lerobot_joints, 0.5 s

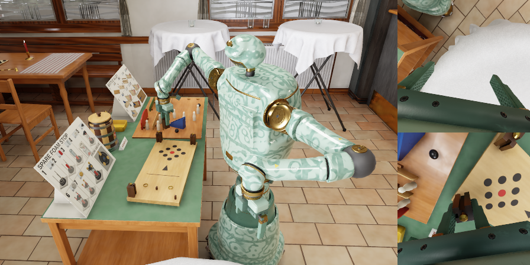R joints 24 105 -39 129 108 -76 41, 301 -435 150, 0 -1 -100, -22 98 -1, 30. L joints 36 94 -34 125 122 -102 65, 336 422 199, 0 0 -100, 0 100 0, 110. Torso joints 340. Base. Camera 781 972 942, -38 -78 -51, -89 45 -2
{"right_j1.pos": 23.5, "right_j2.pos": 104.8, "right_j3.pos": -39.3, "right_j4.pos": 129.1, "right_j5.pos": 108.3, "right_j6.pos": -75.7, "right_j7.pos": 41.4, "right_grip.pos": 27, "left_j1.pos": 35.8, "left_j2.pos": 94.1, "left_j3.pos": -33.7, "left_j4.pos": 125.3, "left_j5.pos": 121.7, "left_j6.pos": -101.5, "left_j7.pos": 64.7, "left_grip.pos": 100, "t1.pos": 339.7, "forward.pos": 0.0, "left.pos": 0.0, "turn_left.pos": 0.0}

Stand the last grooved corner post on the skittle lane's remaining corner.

{"right_j1.pos": 36.2, "right_j2.pos": 67.3, "right_j3.pos": -35.1, "right_j4.pos": 130.5, "right_j5.pos": 115.4, "right_j6.pos": -124.0, "right_j7.pos": 71.3, "right_grip.pos": 18, "left_j1.pos": 35.8, "left_j2.pos": 94.2, "left_j3.pos": -33.7, "left_j4.pos": 125.3, "left_j5.pos": 121.8, "left_j6.pos": -101.4, "left_j7.pos": 64.5, "left_grip.pos": 100, "t1.pos": 339.0, "forward.pos": 0.0, "left.pos": 0.0, "turn_left.pos": 0.0}
